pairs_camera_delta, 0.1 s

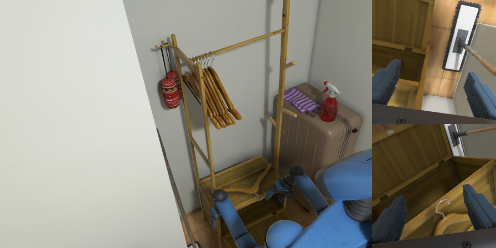R 495 418 1752, -38 74 55, -91 -19 -37, 82. L 200 532 1707, 13 75 65, -91 36 -23, 94. Camera 2052, -13 -75 -65

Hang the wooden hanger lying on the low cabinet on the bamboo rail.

R: position x=+4 y=+2 z=+12 rotation rx=-1.2 ry=-2.1 rz=+7.3 grip=-10 | L: position x=+0 y=+0 z=+0
